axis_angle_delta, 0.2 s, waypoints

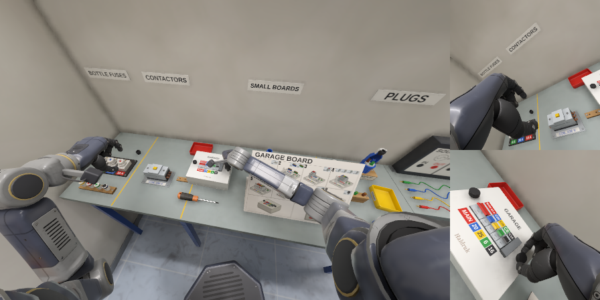R 562 -91 96, 3 0 -100, 100 7 3, 7, tips 14 31 124, 16 64 124, 7 43 68, -10 41 60, -21 40 55. L 467 284 347, 38 -6 -92, -91 14 -39, 32, tips 15 -15 125, 15 -78 126, 7 -44 74, -10 -40 66, -22 -39 59. Base. Camera 111 -12 725, 66 -10 -74, -15 -99 0

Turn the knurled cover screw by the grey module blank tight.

right position: 0.1 0.1 -0.1; rotation: -0.01 -0.01 -1.00 35.9; gripper: 0.0; thumb: 0.2 1.9 -0.6; index: 0.2 -1.3 -0.5; middle: 0.0 0.1 -0.4; ring: 0.0 0.1 -0.4; little: 0.0 0.1 -0.3
left position: 0.0 0.0 0.0; rotation: 0.40 0.26 -0.88 0.6; gripper: 3.2; thumb: 0.0 0.0 0.0; index: 0.0 0.0 0.0; middle: 0.0 0.0 0.0; ring: 0.0 0.0 0.0; little: 0.1 0.0 0.0
base: 0.0 0.0 0.0
